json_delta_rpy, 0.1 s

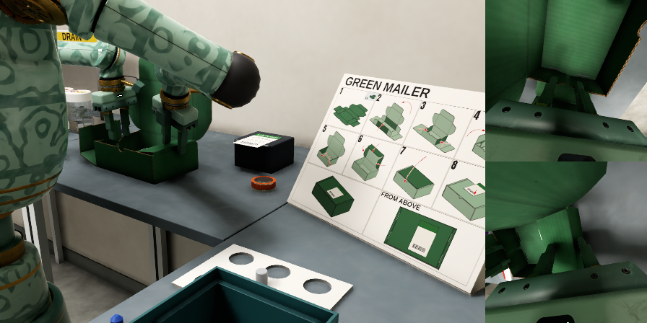R 429 -99 80, 23 31 -92, -4 -94 -32, 44. L 433 110 78, 6 0 -100, -100 4 -6, 35. Base. Camera -390 -905 392, 77 56 -30, 59 -81 -1

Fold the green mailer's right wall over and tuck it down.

{"right": {"position": {"x": 0.0, "y": -0.1, "z": -6.2}, "rotation": {"roll": -3.6, "pitch": -1.0, "yaw": -0.2}}, "left": {"grip": 0.34}}
